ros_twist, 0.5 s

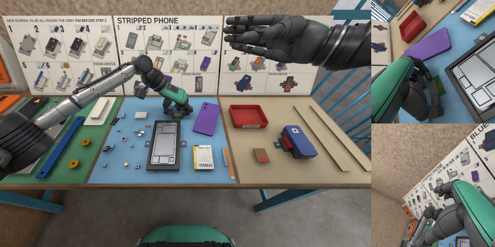R 473 -98 1137, 0 100 -1, 100 0 -10, 96, tips 15 -12 123, 21 106 124, 4 106 125, -13 107 122, -28 104 102. L 551 31 822, 0 0 -100, 7 100 0, 19, tips 17 -23 106, 17 -70 108, 6 -43 75, -10 -40 66, -22 -39 60. Base. Head 0 38. Camera 174 0 1219, 64 0 -77, 0 -100 0

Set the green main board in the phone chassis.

right_twist: {linear: {x: 0.000, y: 0.000, z: 0.000}, angular: {x: 0.00, y: 0.00, z: 0.00}}
right_gripper: {position: 0.096}
right_thumb: {thumb_x: 0.000, thumb_y: 0.000, thumb_z: 0.000}
right_index: {index_x: 0.000, index_y: 0.000, index_z: 0.000}
right_middle: {middle_x: 0.000, middle_y: 0.000, middle_z: 0.000}
right_ring: {ring_x: 0.000, ring_y: 0.000, ring_z: 0.000}
right_little: {little_x: 0.000, little_y: 0.000, little_z: 0.000}
left_twist: {linear: {x: 0.001, y: 0.000, z: -0.005}, angular: {x: 0.00, y: 0.00, z: 0.00}}
left_gripper: {position: 0.002}
left_thumb: {thumb_x: 0.001, thumb_y: -0.007, thumb_z: 0.000}
left_index: {index_x: 0.000, index_y: 0.008, index_z: -0.002}
left_middle: {middle_x: 0.000, middle_y: 0.001, middle_z: -0.004}
left_ring: {ring_x: 0.000, ring_y: -0.001, ring_z: -0.002}
left_little: {little_x: 0.000, little_y: 0.000, little_z: -0.002}
cmd_vel: {linear: {x: 0.000, y: 0.000}, angular: {z: 0.000}}
head: {pan: 0.00, tilt: 0.00}
